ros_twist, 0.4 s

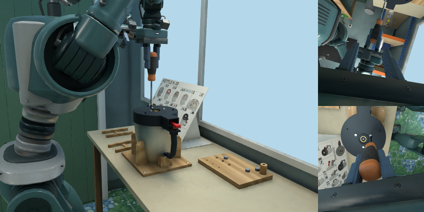R 341 17 1151, -1 0 -100, -96 -29 1, 29. L 351 201 1230, -18 -87 -46, 98 -16 -9, 46. Base. Camera -63 -829 1207, 45 87 -21, 89 -46 1

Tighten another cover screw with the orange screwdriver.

right_twist: {linear: {x: 0.000, y: 0.001, z: 0.000}, angular: {x: 0.01, y: -0.02, z: 2.12}}
right_gripper: {position: 0.000}
left_twist: {linear: {x: 0.000, y: 0.000, z: 0.000}, angular: {x: 0.00, y: 0.00, z: 0.00}}
left_gripper: {position: 0.046}
cmd_vel: {linear: {x: 0.000, y: 0.000}, angular: {z: 0.000}}
